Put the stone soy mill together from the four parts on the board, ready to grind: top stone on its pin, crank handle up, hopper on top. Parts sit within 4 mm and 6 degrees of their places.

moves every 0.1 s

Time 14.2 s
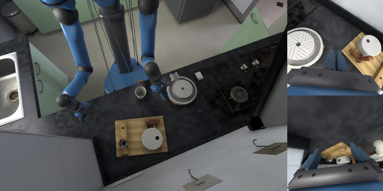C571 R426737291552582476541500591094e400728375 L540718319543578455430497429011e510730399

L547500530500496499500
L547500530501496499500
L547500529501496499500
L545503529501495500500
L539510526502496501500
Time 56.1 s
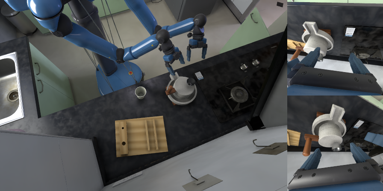C571 R557705362549577460564499577094e464707388 L591713385510579440598502520094e526716445

done
